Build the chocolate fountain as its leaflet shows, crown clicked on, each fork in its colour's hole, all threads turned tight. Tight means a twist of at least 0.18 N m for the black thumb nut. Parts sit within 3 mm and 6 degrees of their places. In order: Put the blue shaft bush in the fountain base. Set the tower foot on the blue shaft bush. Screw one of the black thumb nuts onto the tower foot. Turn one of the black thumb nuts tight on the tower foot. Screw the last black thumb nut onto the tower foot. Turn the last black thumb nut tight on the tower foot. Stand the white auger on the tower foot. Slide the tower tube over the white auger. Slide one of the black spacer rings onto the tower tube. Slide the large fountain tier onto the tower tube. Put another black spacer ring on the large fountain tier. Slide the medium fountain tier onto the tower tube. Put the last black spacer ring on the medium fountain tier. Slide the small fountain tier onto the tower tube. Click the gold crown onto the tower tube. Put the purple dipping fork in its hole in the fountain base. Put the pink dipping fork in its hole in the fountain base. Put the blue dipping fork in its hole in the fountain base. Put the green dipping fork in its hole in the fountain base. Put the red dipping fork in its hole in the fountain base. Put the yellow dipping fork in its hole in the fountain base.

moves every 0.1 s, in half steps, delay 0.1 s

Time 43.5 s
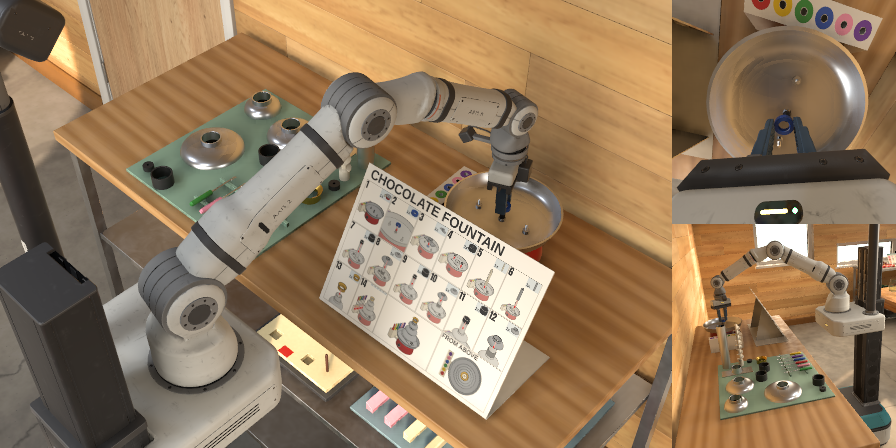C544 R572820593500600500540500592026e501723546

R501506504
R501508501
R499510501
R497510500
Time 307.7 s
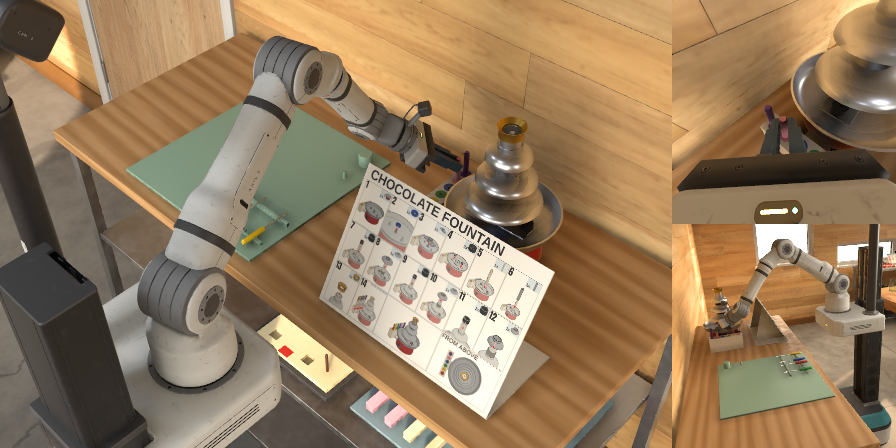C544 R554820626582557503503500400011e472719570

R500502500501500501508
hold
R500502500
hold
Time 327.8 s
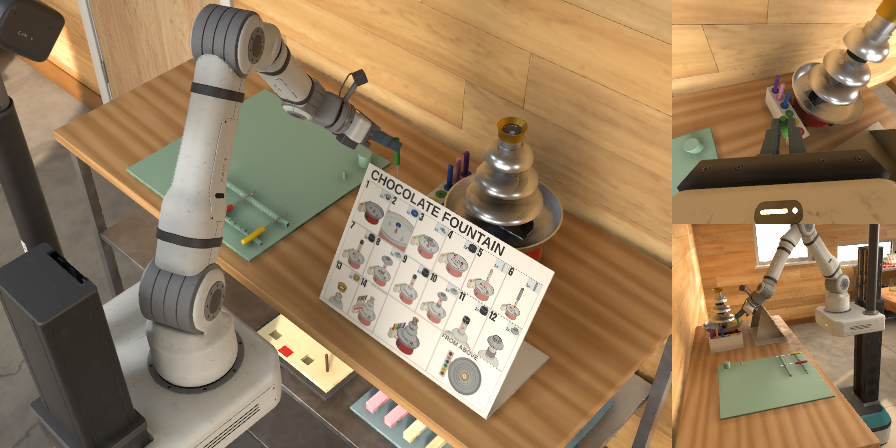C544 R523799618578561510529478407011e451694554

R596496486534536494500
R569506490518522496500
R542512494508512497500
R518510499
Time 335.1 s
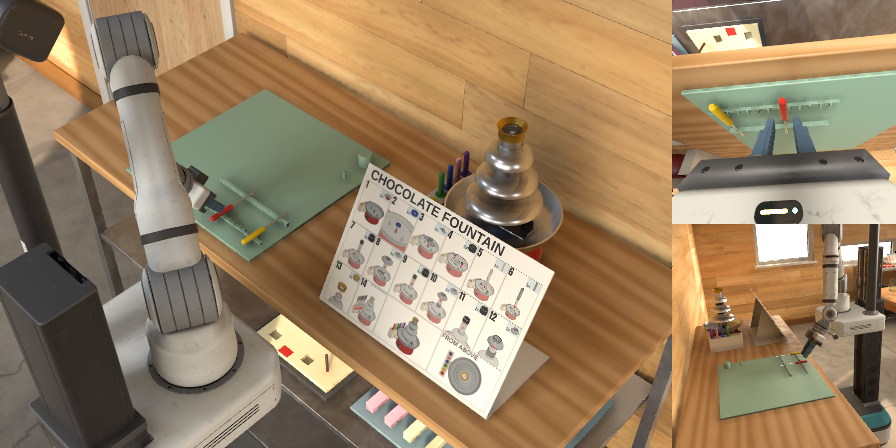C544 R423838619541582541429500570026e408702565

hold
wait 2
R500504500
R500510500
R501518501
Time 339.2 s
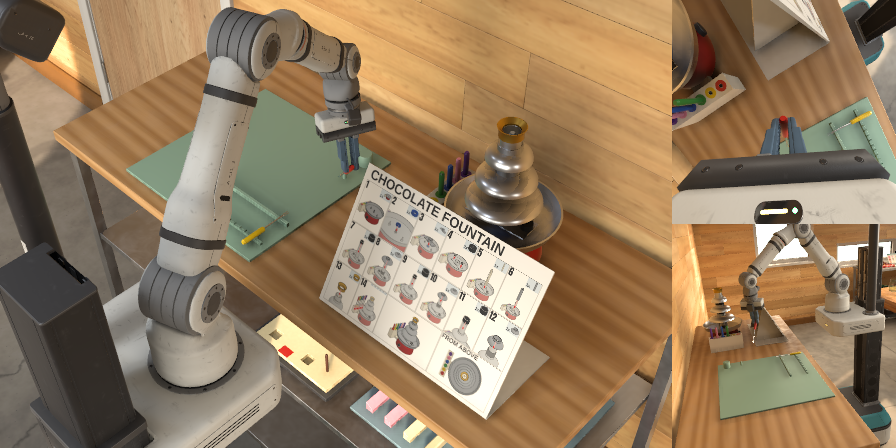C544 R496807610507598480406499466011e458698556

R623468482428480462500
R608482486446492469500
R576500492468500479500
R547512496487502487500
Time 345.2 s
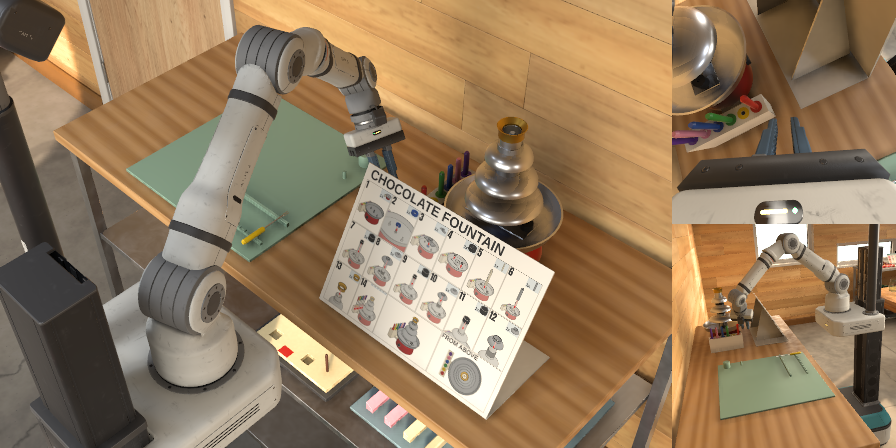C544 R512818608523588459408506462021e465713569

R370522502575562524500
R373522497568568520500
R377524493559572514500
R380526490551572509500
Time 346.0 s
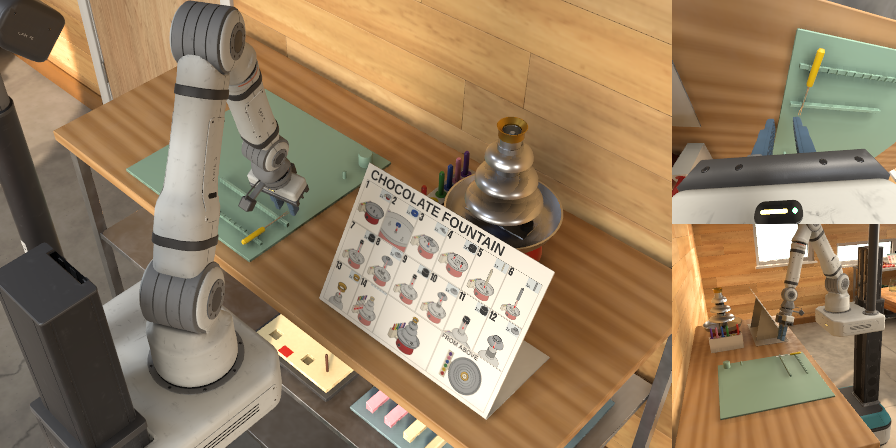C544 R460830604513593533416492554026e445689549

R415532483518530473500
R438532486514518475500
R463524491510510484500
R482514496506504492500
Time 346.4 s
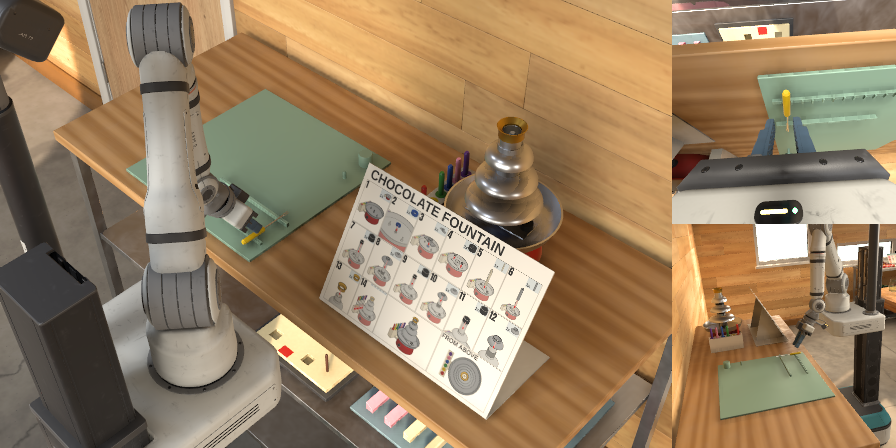C544 R443837600538584540428499569026e425695560

R496506499
hold
hold
R500500500
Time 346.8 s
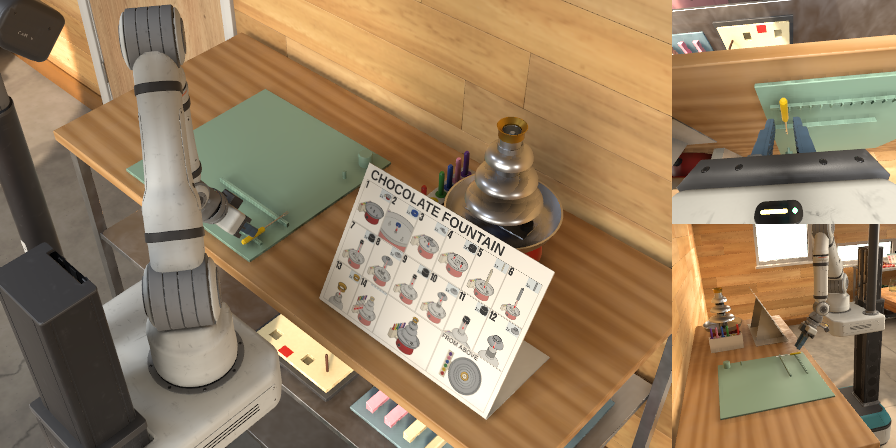C544 R442838600540582541429500570026e420698563

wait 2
R499504501
R499512501
R499520501
R501524501
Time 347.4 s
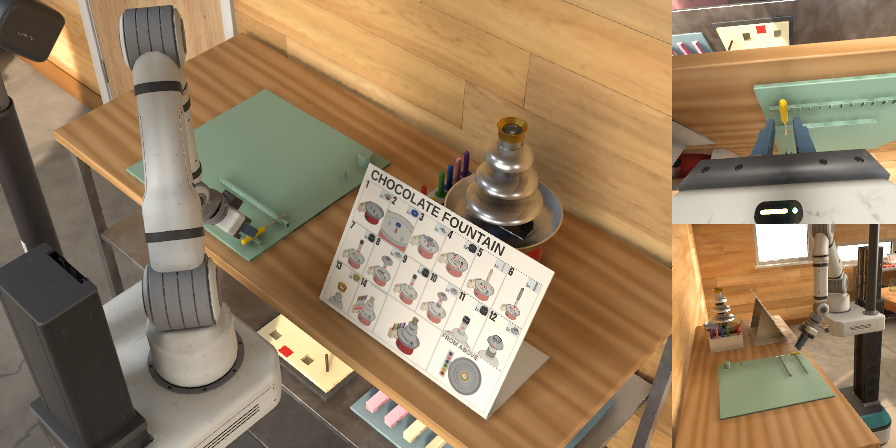C544 R442839600540582541429500570026e420699564

R501524501500502500500
R500522500
R499518501
R500512500
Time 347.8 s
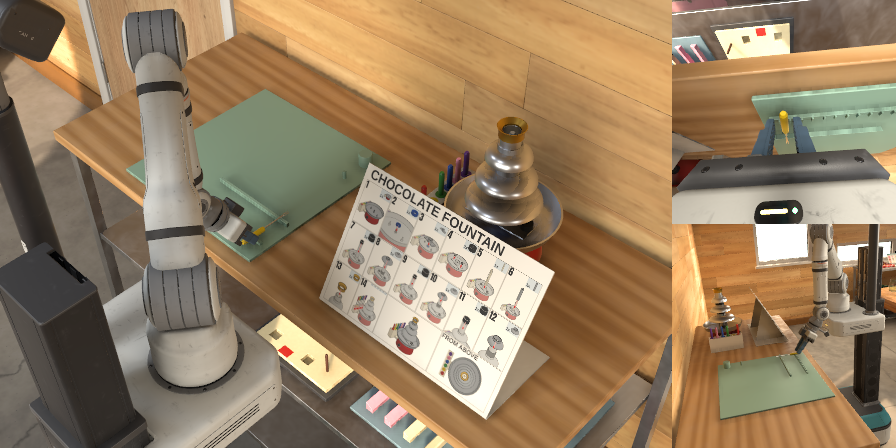C544 R442844600540582541429500571026e420703569

hold
hold
hold
R500500500500500500474
hold
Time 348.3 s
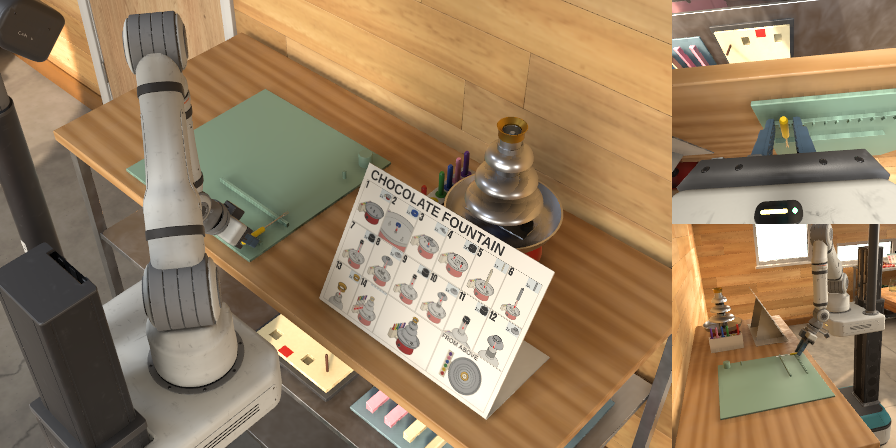C544 R442846600540582541429500571026e419705570

hold
hold
hold
hold
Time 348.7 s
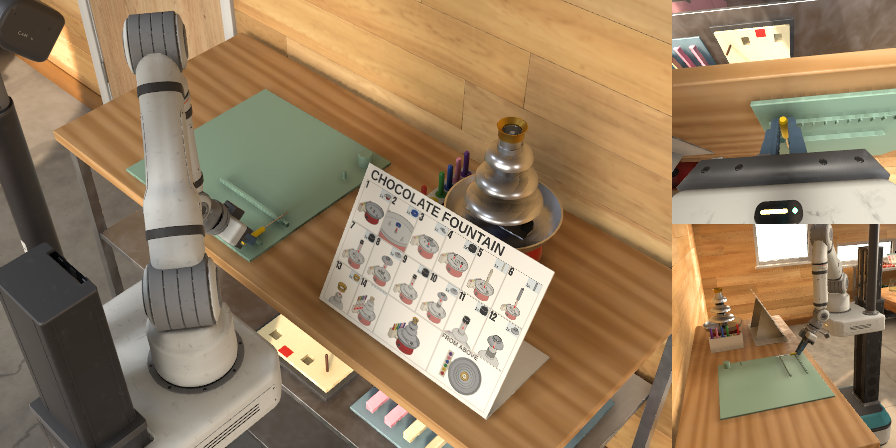C544 R442846600540582541429500571011e419705570

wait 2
R499492499
R500482500499500501500
R508468500496498507500
R521456504494496511500
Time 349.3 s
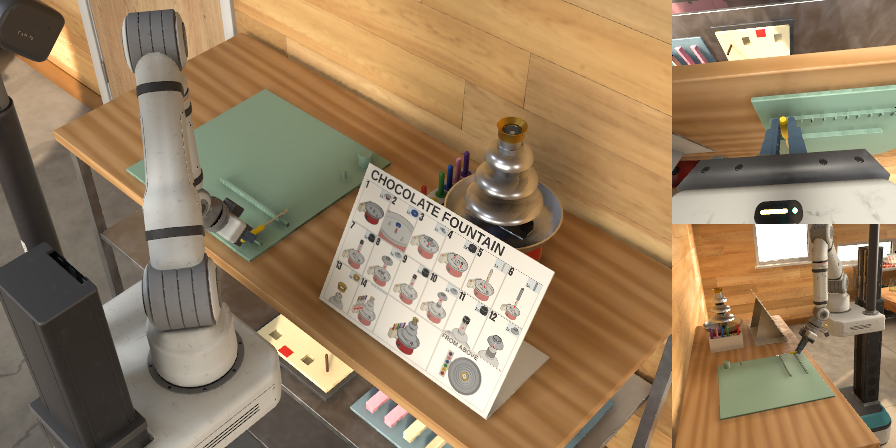C544 R442843600539583540429500570011e420703569

R541446507491488517500
R559440511489478520500
R579440514486468520500
R589442516484458516500
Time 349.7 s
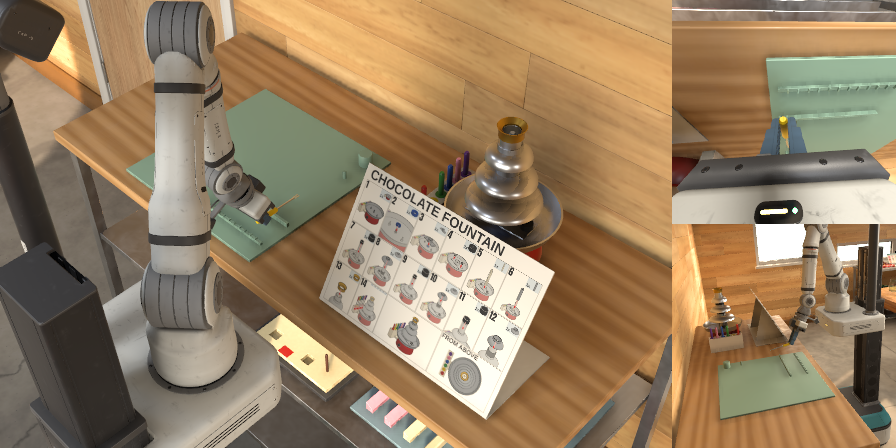C544 R452832603523590538421494561011e433691555

R590448514482454507500
R586454510479452499500
R589458510473446493500
R600458510468440487500
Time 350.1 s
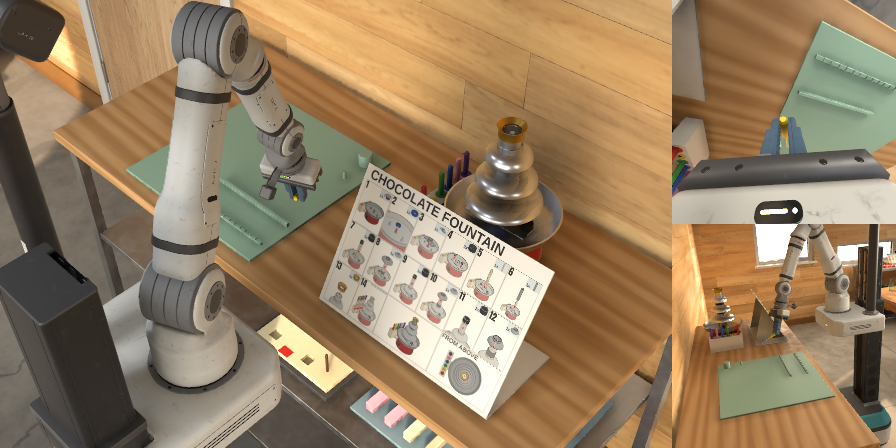C544 R471820606507596529405498530011e446686543

R607456509462436482500
R610456506453434476500
R613458506445436473500
R619460506439442470500
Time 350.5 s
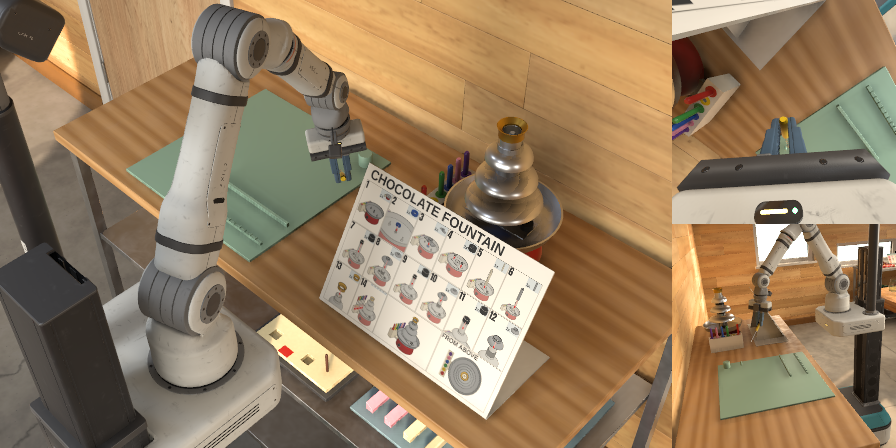C544 R492812608511599506402511486011e454689545

R620462505432448466500
R620464505428452464500
R613470506427462466500
R605476506431474467500
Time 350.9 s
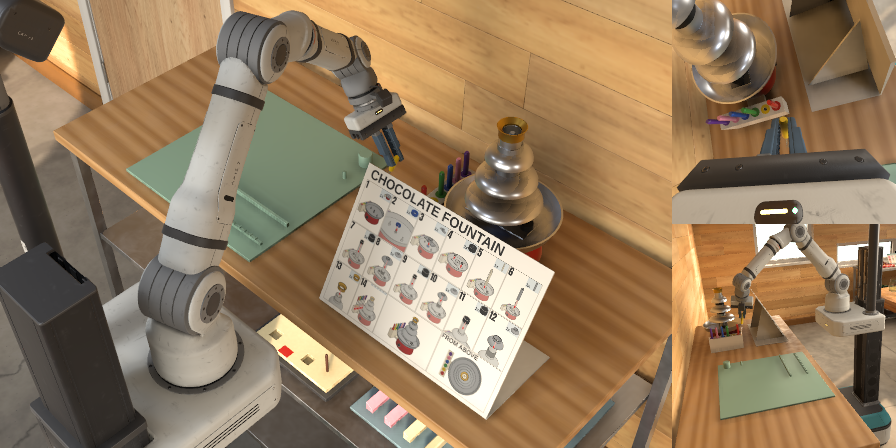C544 R519803609538587469420513441011e460700558

R581488504446484472500
R552500504465490482500
R525508503482494490500
R507510501
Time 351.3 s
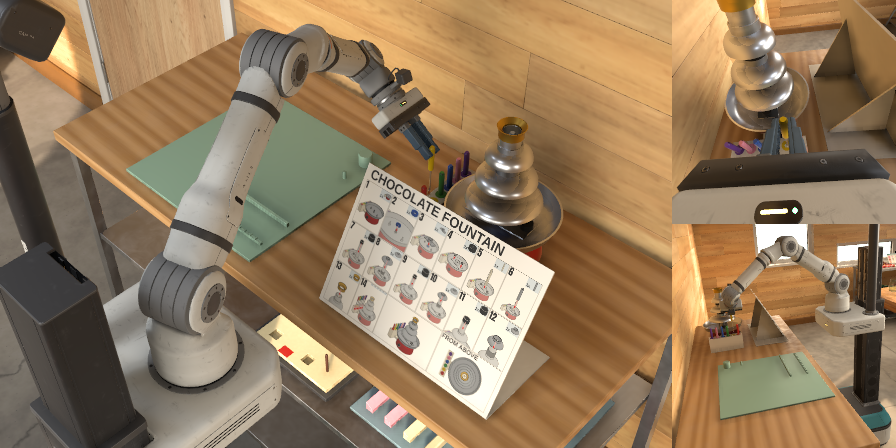C544 R538799609559558444431500428011e466716571

R499508501
hold
hold
hold
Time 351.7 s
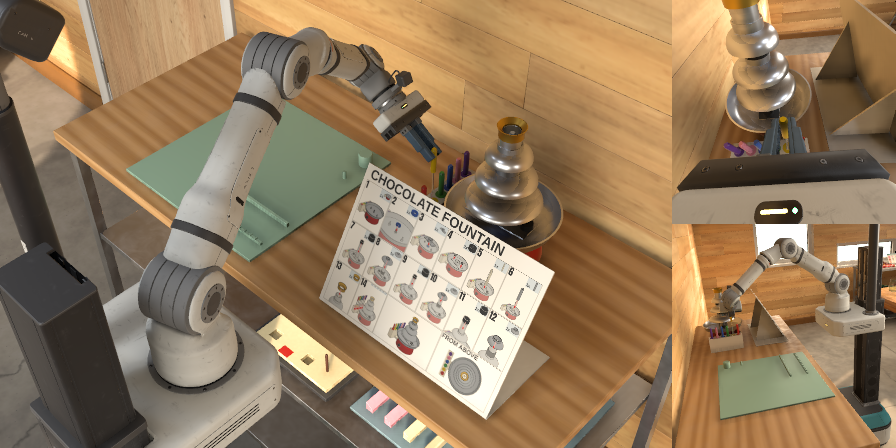C544 R539801610560557444432500427011e467718572

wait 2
R500502500
R500506500499500499500
R500508500
R500508500
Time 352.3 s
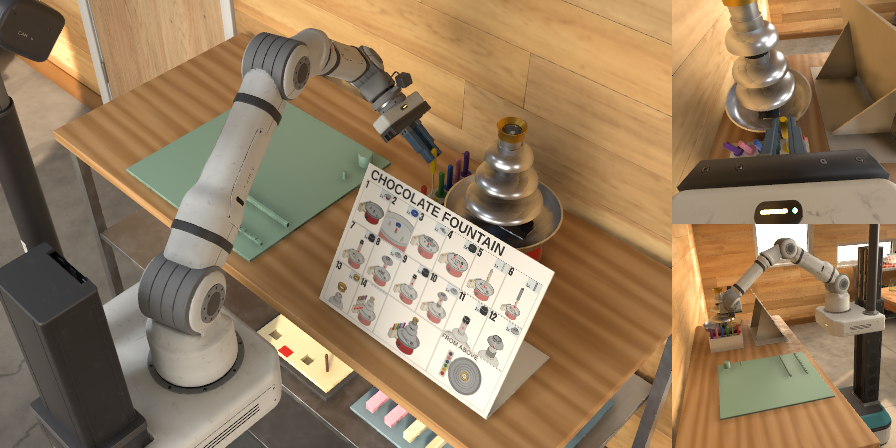C544 R539802610560557444432500427011e467719573

R499508499
R499510499
R500508500
R500506500
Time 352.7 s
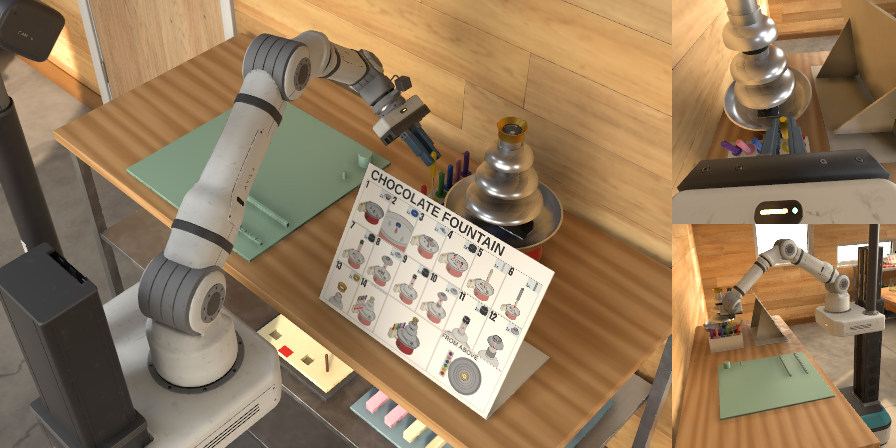C544 R539804610560557444432500427011e467720573

hold
hold
R500500500
R500508500
R500518500
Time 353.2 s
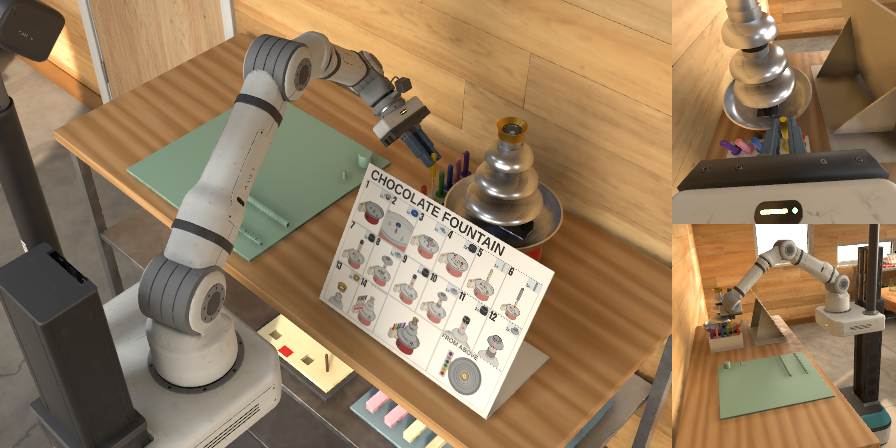C544 R539804610560557444432500427011e467720573

R500532500
R500544500
R500552500
R500550500
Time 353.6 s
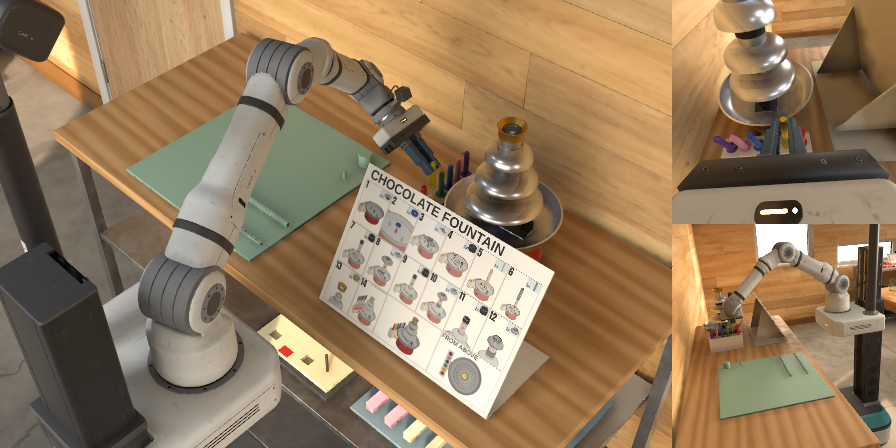C544 R539811610560557444431500427011e468724576

R500538500
R500526500
R499516499
hold
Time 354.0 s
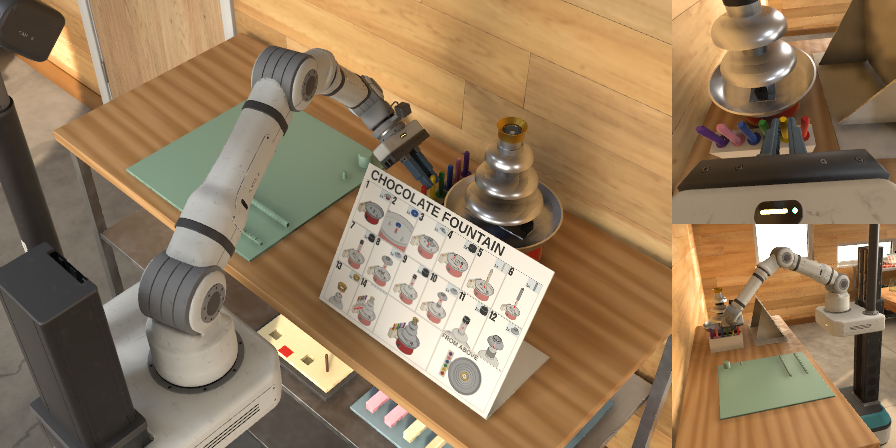C544 R539820610560557444431500427011e470729578

R500502500
hold
hold
R500500500500498500510
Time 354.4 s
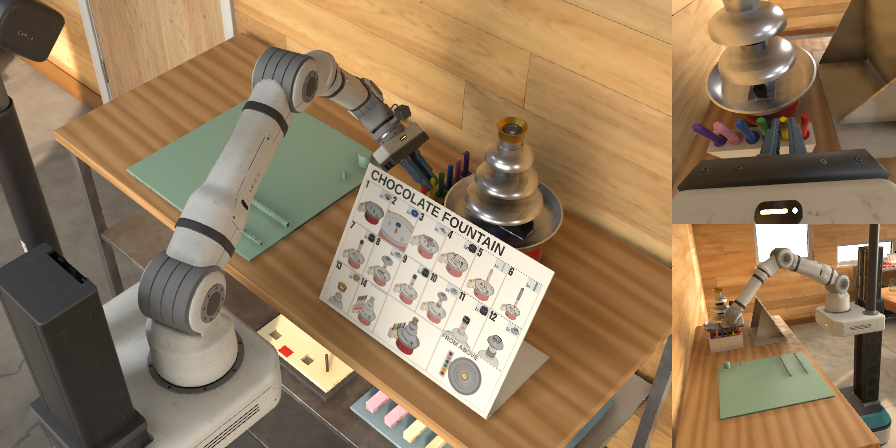C544 R539821610560557443431500427011e470729578

R500500500500498500508
R500500500500500500500
hold
hold
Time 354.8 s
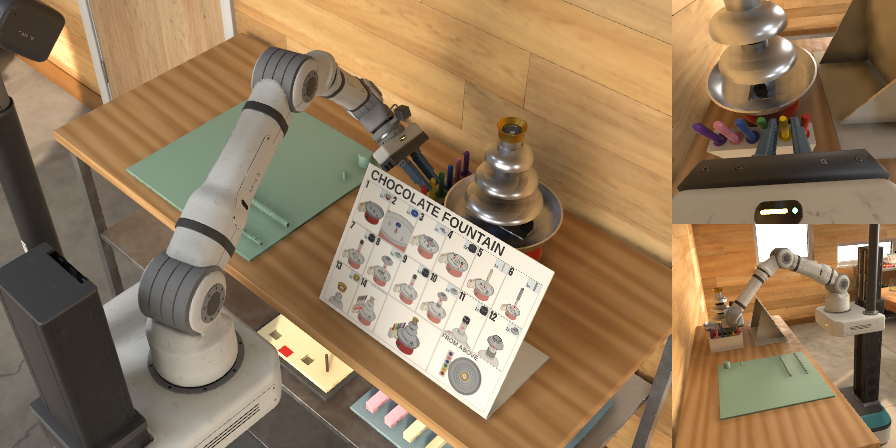C544 R539821610561556444432500427019e470729578

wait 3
R497496500
R494488503
R491476508
R490466510500500500540
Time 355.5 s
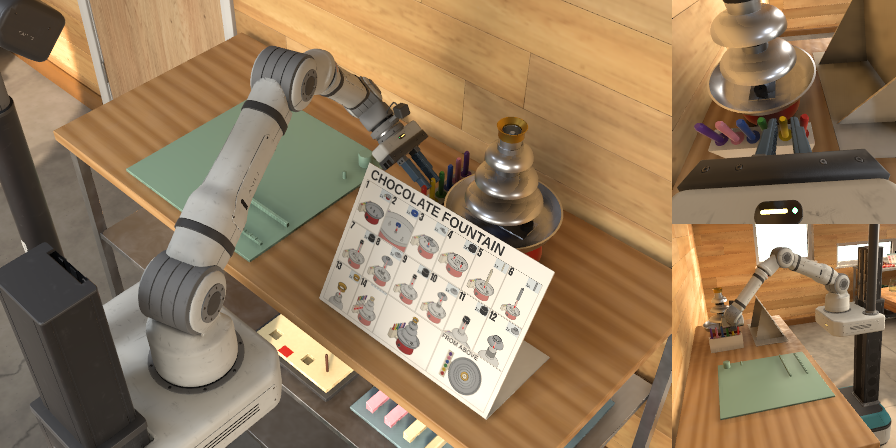C544 R538819610560556444432500427019e469729578

R489458508500500500540
R491452506500500500540
R496450504500500500540
R500452500500500500540
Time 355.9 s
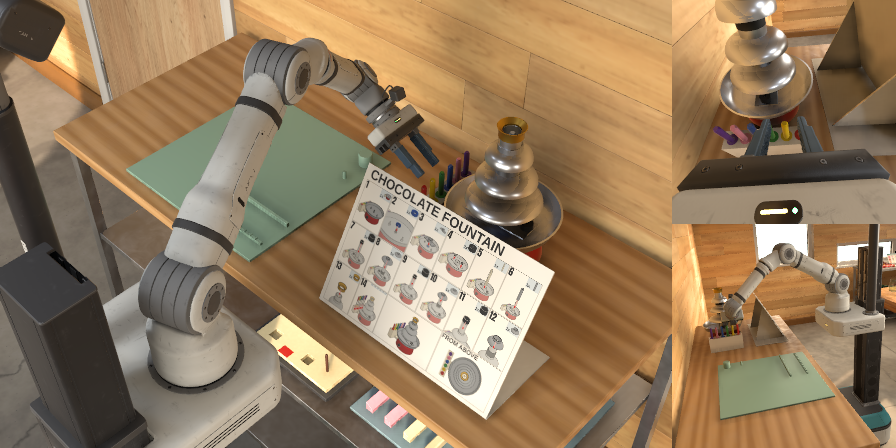C544 R536809612561557444432500427042e467724577

R500458500500500500540
R499464499500502500540
R500474500500500500540
R501486499499500499537
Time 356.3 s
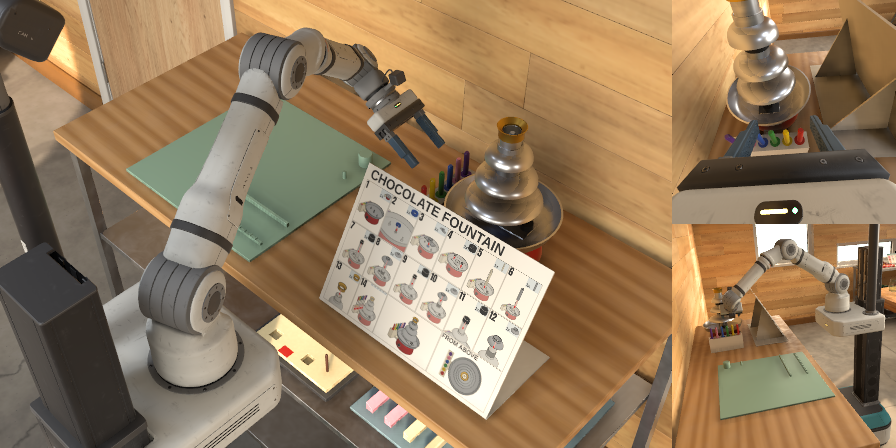C544 R536801612560557444432500427078e466720574

R501494499
R500498500500500500500
hold
hold
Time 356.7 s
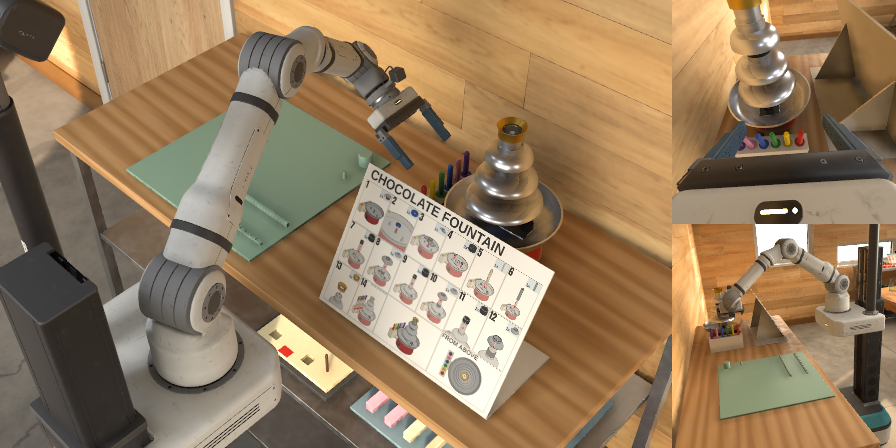C544 R536800612560556444432500427110e465719574

hold
hold
hold
hold
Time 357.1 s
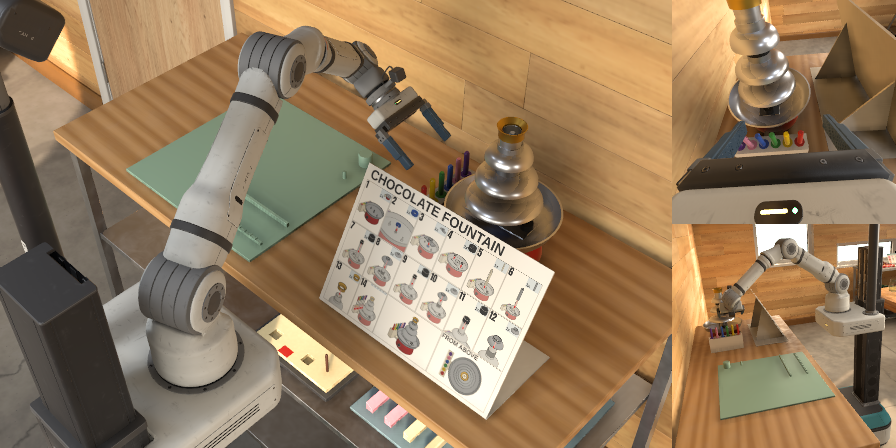C544 R536800612560556444432500427110e465719574

hold
hold
hold
hold
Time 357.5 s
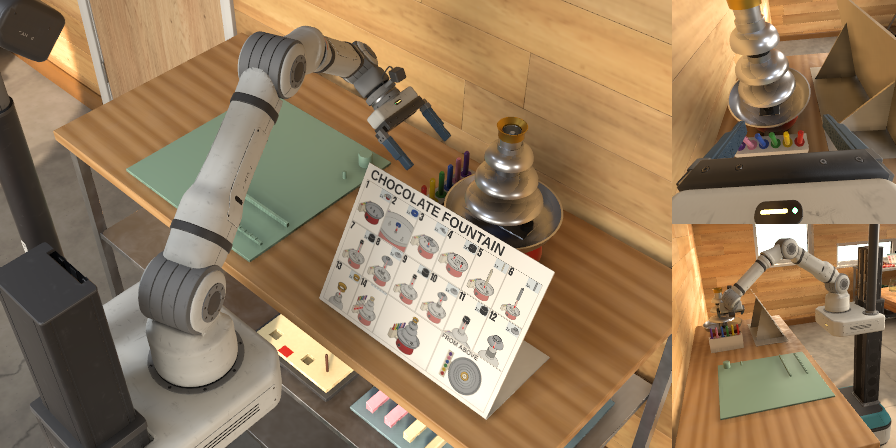C544 R536800612561556444432500427110e465719574

done
